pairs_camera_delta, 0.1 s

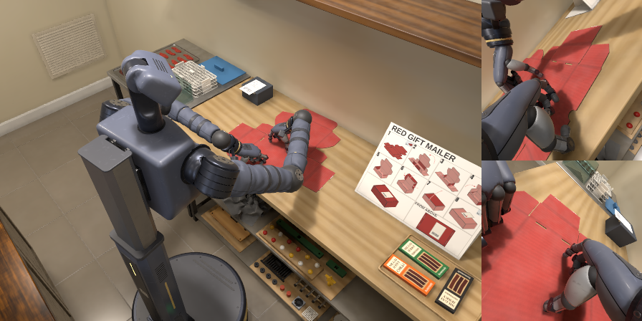R 168 -67 1703, 5 72 70, -69 -49 54, 61, tips 15 -5 124, 15 98 125, 6 43 74, -10 40 66, -21 39 60. L 57 31 1621, 15 68 72, -94 31 -11, 29, tips 16 -17 107, 16 -78 107, 6 -43 75, -10 -40 67, -21 -39 60. Base. Camera 1975, -5 -71 -70

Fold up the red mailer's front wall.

R: position x=+0 y=+7 z=+8 grip=-1 ring ring_x=+0 ring_y=+0 ring_z=+0 little little_x=+0 little_y=+0 little_z=+0 | L: position x=-1 y=+1 z=+1 grip=-1 thumb thumb_x=+0 thumb_y=+0 thumb_z=+0 index index_x=+0 index_y=+0 index_z=+0 middle middle_x=+0 middle_y=+0 middle_z=+0 little little_x=+0 little_y=+0 little_z=+0 | base forward=+0 left=+0 turn_left=+0.0
